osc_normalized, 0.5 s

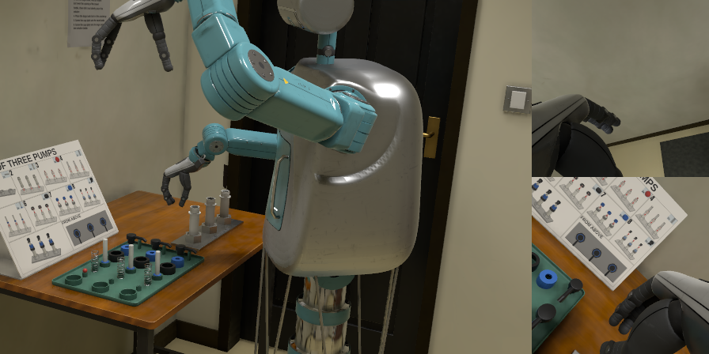R 347 -469 138, 0 -1 -100, 87 -49 1, 20, tips 15 29 124, 21 64 125, 4 64 125. L 433 224 605, 0 0 -100, -100 0 0, 96, tips 15 12 123, 21 -106 124, 4 -106 125. Base. Camera 357 1535 761, -13 -96 -26, -99 11 7

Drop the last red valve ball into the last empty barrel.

[0.485, 0.517, -0.086, 0.000, 0.000, 0.000, 0.59, 0.000, 0.000, 0.000, 0.000, 0.000, 0.000, 0.000, 0.000, 0.000, 0.000, 0.000, 0.000, 0.000, 0.000, 0.000, -1.00, 0.000, 0.000, 0.000, 0.000, 0.000, 0.000, 0.000, 0.000, 0.000, 0.000, 0.000, 0.000]
